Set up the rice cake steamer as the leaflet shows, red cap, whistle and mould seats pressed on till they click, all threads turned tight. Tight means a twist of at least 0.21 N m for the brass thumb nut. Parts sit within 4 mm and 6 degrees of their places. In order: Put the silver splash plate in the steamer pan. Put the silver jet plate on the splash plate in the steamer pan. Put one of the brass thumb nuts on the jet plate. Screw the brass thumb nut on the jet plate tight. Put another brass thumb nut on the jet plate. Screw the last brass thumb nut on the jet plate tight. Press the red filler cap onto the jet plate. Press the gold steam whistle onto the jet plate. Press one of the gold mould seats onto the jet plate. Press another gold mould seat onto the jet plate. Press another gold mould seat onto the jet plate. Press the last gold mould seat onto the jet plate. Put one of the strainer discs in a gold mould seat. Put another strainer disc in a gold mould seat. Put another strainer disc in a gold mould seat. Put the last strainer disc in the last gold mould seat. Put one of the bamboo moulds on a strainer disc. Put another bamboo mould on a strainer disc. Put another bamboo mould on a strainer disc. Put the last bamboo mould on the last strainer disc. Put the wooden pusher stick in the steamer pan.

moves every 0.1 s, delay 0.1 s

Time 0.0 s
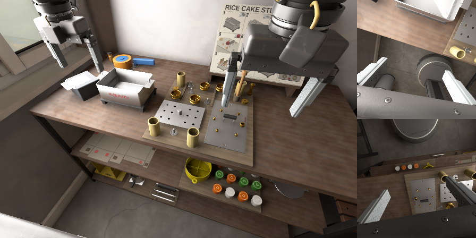C547 R538552305500600500402500522110e584467256 L430562359500600500598500478110e398490306 E512546

hold
L499500495
L497500488500499500500e494494489
L494499477500498500500e488489479
L491499466500497500500e481489471
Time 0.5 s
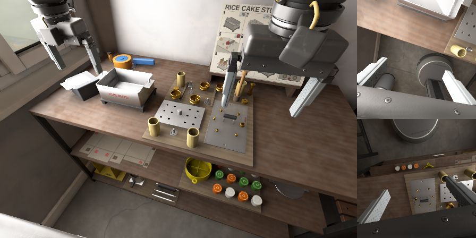C547 R538552305500600500402500522110e584467256 L429563355500600500598500480110e395488302 E512546

L489499458500496500500e474495469
L488500457500496500500e474496466
L488500457500496500500e475497466
L488500457499497500500e477498467
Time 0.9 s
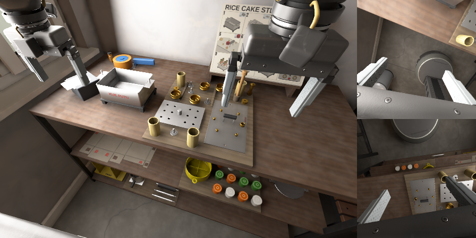C547 R538552305500600500402500522110e584467256 L425562338500600501599500485110e385486288 E512546

L490499463499497500500e483497469
L492499472e489497475
L496500484499498500500
L499500494
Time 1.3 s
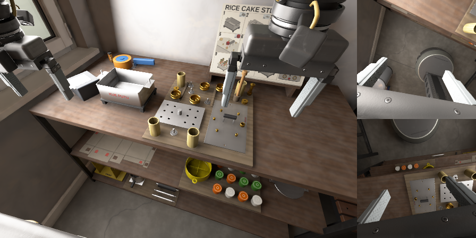C547 R538552305500600500402500522110e584467256 L421562326500600500599500488110e379485279 E512546

hold
hold
hold
B500500501
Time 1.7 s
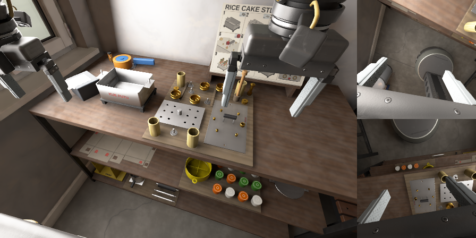C547 R538552305500600500402500522110e584467256 L421562326500600500599500489110e379485278 E512546

B499500506
B498500516
B496500527
L498500499 B495500537
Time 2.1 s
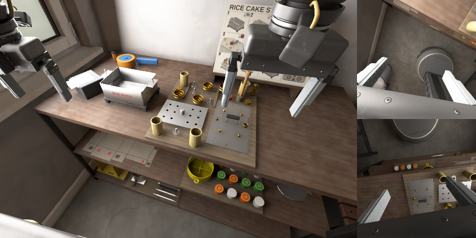C547 R538552305500600500402500522110e584467256 L421562326500600499599500489110e379485278 E512546

R498499499 B494500546
B492500555
L500500499 B491499563
B490499570
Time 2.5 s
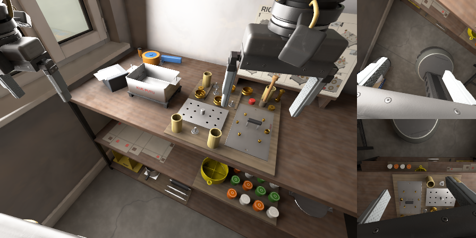C547 R537552305500600500402500522110e585467254 L421562325500600499599500489110e381485281 E512546

B490499575
L499500499 B489499578
R500500500 B489499581
B488499582
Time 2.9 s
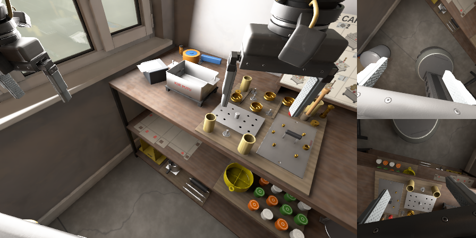C547 R537552305500600500402500522110e584467256 L421563325500600500599500489110e379486278 E512546

B488499581
B489499579
B490499576
B490499571
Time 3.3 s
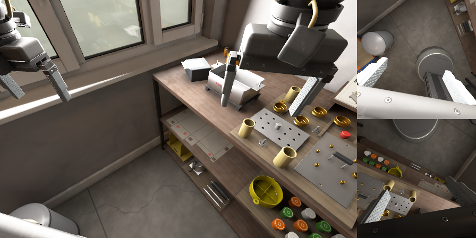C547 R537551305500600500402500522110e585467254 L421562325500600500599500489110e381486282 E512546

B491499563
L501499500 B492499558
L501499500 B493499548
B495500539
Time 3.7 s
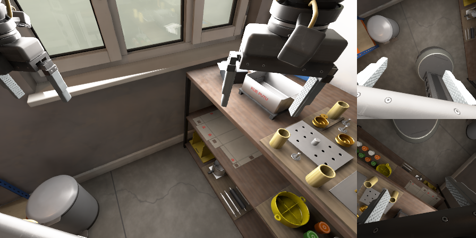C547 R537551305500600500402500522110e584467256 L421562325500600500599500489110e379485278 E512546

B496500529
R502500500 L502500501 B497500519
B499500508
B507500495
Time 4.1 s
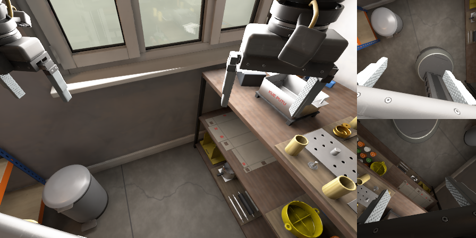C547 R538551305500600500402500522110e584467256 L421562325500600500599500489110e379485278 E512546

L501500501 B520499483
R502502503 B535499470
R504503506 L504502507 B547498462
B556498454
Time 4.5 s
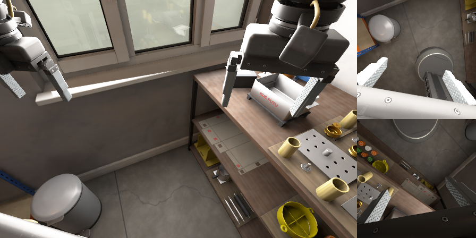C547 R538551305500600500402500522110e584467256 L421562326500600500599500489110e380485279 E513546

B560497450
B560497449
B554498454
B547498462
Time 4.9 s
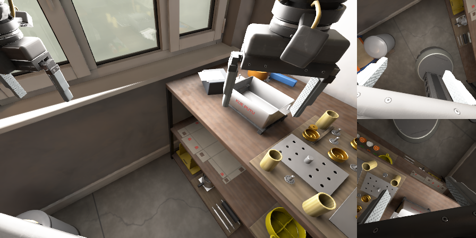C547 R538552305500600500402500522110e584467255 L421562326500600499599500489110e379485278 E512546

B534499471
L499499497 B518499484
R498498495 L498498494
L497498494
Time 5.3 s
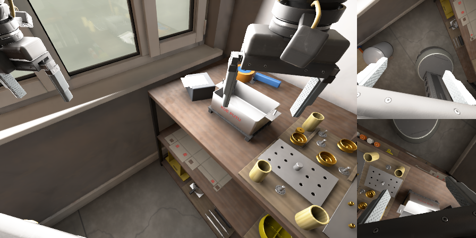C547 R538552305500600499402500522110e584467255 L421562325500600499599500489110e379485277 E512546

hold
hold
hold
hold
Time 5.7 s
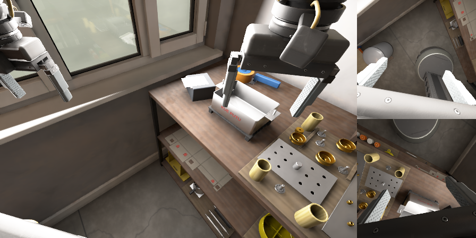C547 R538552305500600500402500522110e584467255 L421562326500600500599500489110e379485278 E512546

hold
hold
hold
hold
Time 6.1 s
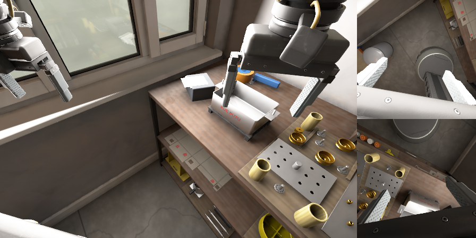C547 R538552305500600500402500522110e584467256 L421562326500600500599500489110e379485279 E512546

E498499
E482494
E453485
E418474
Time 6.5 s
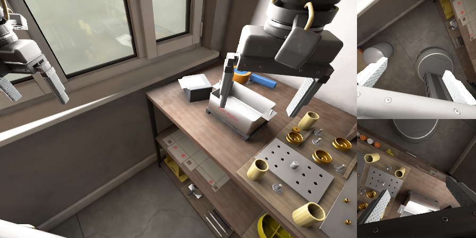C546 R535552306500600500402500518110e583467259 L418563323500600500600500492110e378486274 E510546

E389465
E373460
E374461
E393467
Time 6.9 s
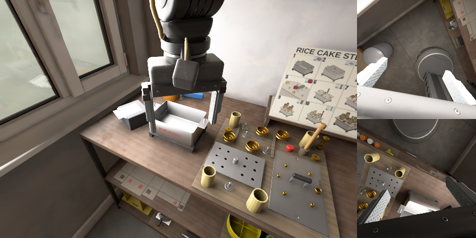C537 R492556311500600500406500466110e557471294 L382566266500600500590500543110e372489204 E480536

E426477
hold
hold
hold
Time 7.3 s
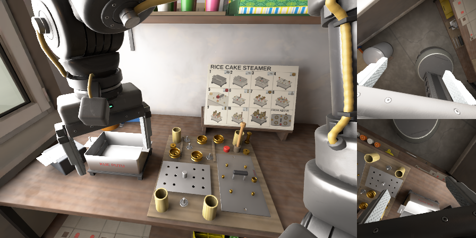C532 R471557305500600500417500444110e538473305 L376568235500600500576500565110e381491172 E466532

hold
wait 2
R501501501500500500460
R504505504500503500460
R508511509500507500460
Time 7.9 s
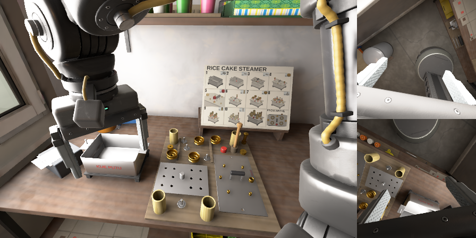C532 R471558305500600500417500444100e538473306 L376568234500600500576500565110e382491171 E466532

R512521517500512500460e505511523
R516529523500516500463e505517534
R518535527500519500500
R519535528500520500500
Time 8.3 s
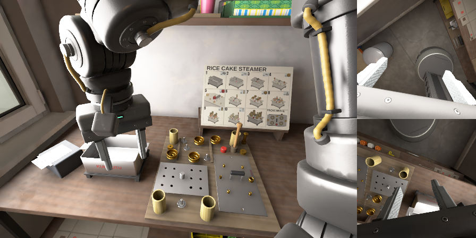C532 R476567313500600500408500460043e540479318 L376568234500600500576500565110e382491171 E466532

R519535527500520500500
R519534526500520500500
R519535527501520500500e509526532
R519536528501520500500e510529533
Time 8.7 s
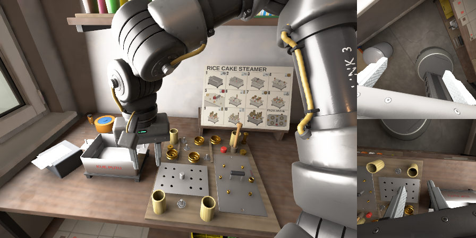C532 R483580322500600499401500484042e543485327 L376568234500600500576500565110e382491171 E466532

R519536528500520500500e511529530
R519535527500520500500e512532530
R519534526501520500500e514535530
R519535527501520500500e516539530
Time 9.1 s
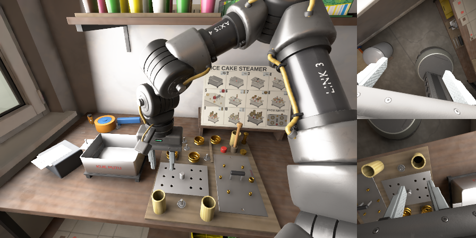C532 R491595334500600499401500513042e547497340 L376568234500600500576500565110e382491171 E466532

R519535528500520500500e516539526
R519536528500520500500e518542524
R518535527501520500500e517539520
R517533525501519500500e514530514
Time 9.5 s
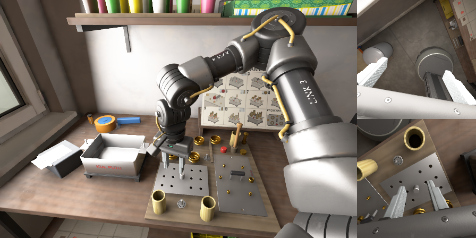C532 R498609345500600499408500540042e554513351 L376568234500600500576500565110e382491171 E466532

R513524519501514500500e511519508
R509516512500509500500e508512505
R504508506500505500500
hold
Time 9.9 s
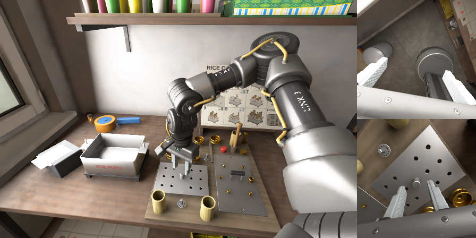C532 R504620353500600500419500558042e559523355 L376568234500600500576500565110e382491171 E466532

R500500500
hold
hold
hold
R500508500e501511504
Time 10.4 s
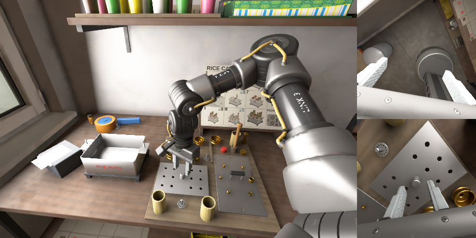C532 R504621354500600500420500560042e559524355 L376568234500600500576500565110e382491171 E466532

R500517499e500520507
R501522500e499521507
R501520500501500501500e499516505
R501513500
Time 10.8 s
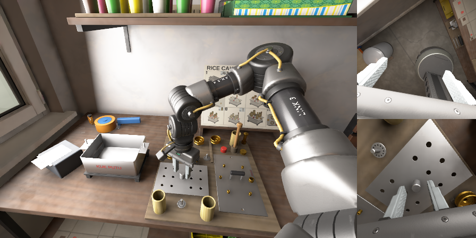C532 R504627353500600500420500560042e559531358 L376568234500600500576500565110e382491171 E466532

hold
R500500500500500500500
R500500500500500500460
R500500500500500500460
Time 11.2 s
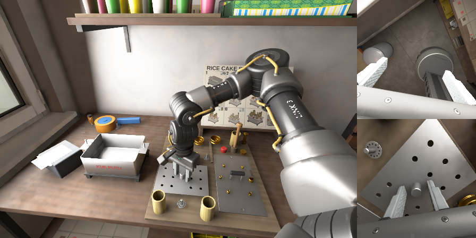C532 R504629354500600500420499560042e559532358 L376568234500600500576500565110e382491171 E466532

R500500500500500500460
R500500499500500500463
hold
hold
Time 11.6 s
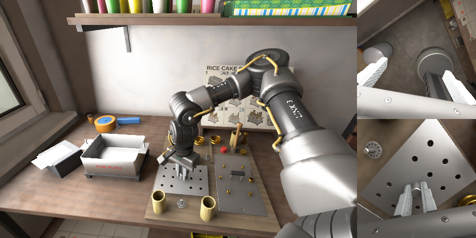C532 R504629353500600500420500560017e559532358 L376568234500600500576500565110e382491171 E466532

hold
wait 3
R500491500
R499480501
R496464501
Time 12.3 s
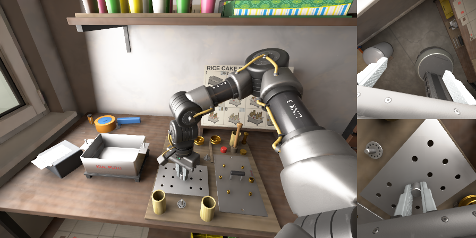C532 R504629353500600500420500560017e559531358 L376568234500600500576500565110e382491171 E466532

R491452502
R484445504
R479445506e486466486
R475454507e480470487
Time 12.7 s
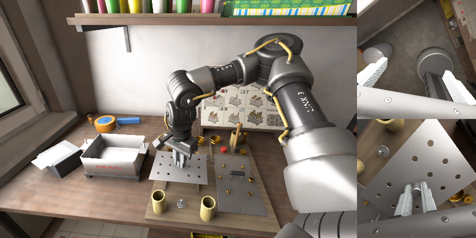C532 R500608355499600500420499560017e558518353 L376568234500600500576500565110e382491171 E466532

R470463509
R460479511
R451491515
R445499516
